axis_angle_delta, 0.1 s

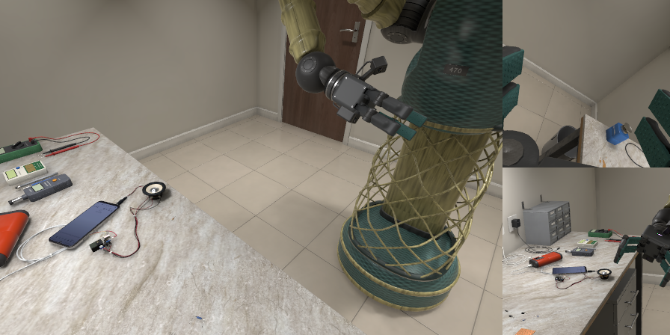R 724 44 285, 12 97 -23, 92 -2 39, 112. Camera 1236 153 481, -60 -59 -53, -70 71 -1

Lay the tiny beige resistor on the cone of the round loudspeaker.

position: 1.1 -1.0 -1.0; rotation: 0.11 -0.20 -0.97 3.1
